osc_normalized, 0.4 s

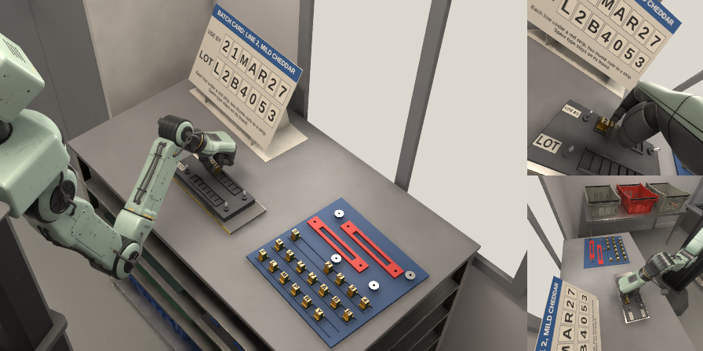R 645 -60 845, 2 3 -100, 86 -50 1, 1, tips 20 41 149, 22 69 150, 8 54 76, -13 52 67. Camera -517 -743 2249, 62 28 -73, 42 -91 0

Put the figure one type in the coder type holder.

[0.000, 0.006, -0.004, -0.050, 0.027, -0.002, 1.00, 0.000, 0.000, 0.000, 0.000, 0.000, 0.000, 0.000, 0.000, 0.000, 0.000, 0.000, 0.000]
